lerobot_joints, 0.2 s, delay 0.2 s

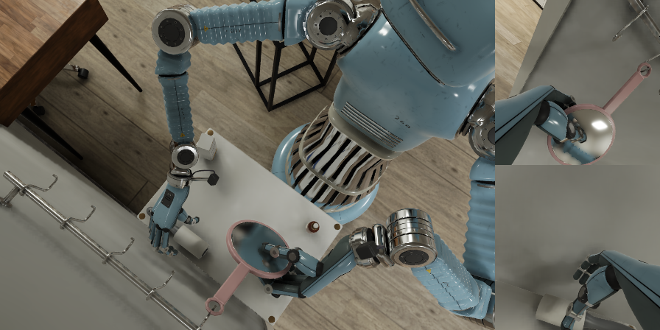R joints 52 69 -88 94 -27 -16 147, 560 -221 846, 1 46 -89, 100 2 2, 84, tips 16 39 127, 25 140 127, 6 140 127, -11 140 122, -27 143 106. L joints 58 45 -22 131 58 -85 142, 486 -21 1233, 5 -98 -20, -81 -16 57, 3, tips 16 -77 126, 25 -97 127, 7 -96 127, -11 -95 122, -27 -96 106. Torso joints 449. Camera 518 -40 1994, -18 -14 -97, -61 80 0
{"right_j1.pos": 51.8, "right_j2.pos": 69.2, "right_j3.pos": -88.0, "right_j4.pos": 94.3, "right_j5.pos": -26.6, "right_j6.pos": -15.8, "right_j7.pos": 147.1, "right_grip.pos": 78, "right_thumb_x.pos": 15.8, "right_thumb_y.pos": 39.1, "right_thumb_z.pos": 127.1, "right_index_x.pos": 24.7, "right_index_y.pos": 139.6, "right_index_z.pos": 127.1, "right_middle_x.pos": 6.1, "right_middle_y.pos": 139.6, "right_middle_z.pos": 127.3, "right_ring_x.pos": -11.3, "right_ring_y.pos": 140.2, "right_ring_z.pos": 122.5, "right_little_x.pos": -27.4, "right_little_y.pos": 142.8, "right_little_z.pos": 106.3, "left_j1.pos": 57.8, "left_j2.pos": 45.1, "left_j3.pos": -22.2, "left_j4.pos": 131.3, "left_j5.pos": 57.5, "left_j6.pos": -85.0, "left_j7.pos": 141.9, "left_grip.pos": 3, "left_thumb_x.pos": 16.1, "left_thumb_y.pos": -77.0, "left_thumb_z.pos": 125.8, "left_index_x.pos": 24.8, "left_index_y.pos": -97.5, "left_index_z.pos": 126.8, "left_middle_x.pos": 6.9, "left_middle_y.pos": -96.2, "left_middle_z.pos": 126.7, "left_ring_x.pos": -11.2, "left_ring_y.pos": -94.8, "left_ring_z.pos": 121.7, "left_little_x.pos": -27.1, "left_little_y.pos": -96.5, "left_little_z.pos": 105.8, "t1.pos": 448.9}

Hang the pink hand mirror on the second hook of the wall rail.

{"right_j1.pos": 51.9, "right_j2.pos": 69.1, "right_j3.pos": -88.1, "right_j4.pos": 94.2, "right_j5.pos": -26.5, "right_j6.pos": -15.8, "right_j7.pos": 147.0, "right_grip.pos": 78, "right_thumb_x.pos": 15.9, "right_thumb_y.pos": 38.3, "right_thumb_z.pos": 126.9, "right_index_x.pos": 24.6, "right_index_y.pos": 140.0, "right_index_z.pos": 127.7, "right_middle_x.pos": 6.1, "right_middle_y.pos": 139.8, "right_middle_z.pos": 127.3, "right_ring_x.pos": -11.3, "right_ring_y.pos": 140.4, "right_ring_z.pos": 122.5, "right_little_x.pos": -27.3, "right_little_y.pos": 142.8, "right_little_z.pos": 106.3, "left_j1.pos": 46.9, "left_j2.pos": 43.7, "left_j3.pos": -27.0, "left_j4.pos": 130.1, "left_j5.pos": 36.9, "left_j6.pos": -68.3, "left_j7.pos": 131.9, "left_grip.pos": 0, "left_thumb_x.pos": 18.3, "left_thumb_y.pos": -97.6, "left_thumb_z.pos": 116.0, "left_index_x.pos": 22.0, "left_index_y.pos": -84.3, "left_index_z.pos": 122.8, "left_middle_x.pos": 6.4, "left_middle_y.pos": -90.8, "left_middle_z.pos": 124.7, "left_ring_x.pos": -11.1, "left_ring_y.pos": -90.9, "left_ring_z.pos": 120.3, "left_little_x.pos": -27.2, "left_little_y.pos": -97.0, "left_little_z.pos": 105.8, "t1.pos": 448.9}
